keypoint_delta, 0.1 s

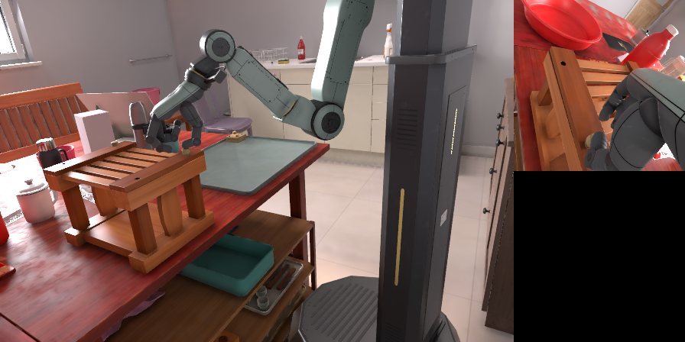R -211 249 808, -1 100 -1, -97 -1 -22, 9, tips 22 36 126, 23 78 130, 8 52 89, -13 48 80. Base. Camera 469, -3 36 93, 100 9 0

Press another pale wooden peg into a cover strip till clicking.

R500516500504500501495500499t501498503i500500500m500500500r500500500 B500500500
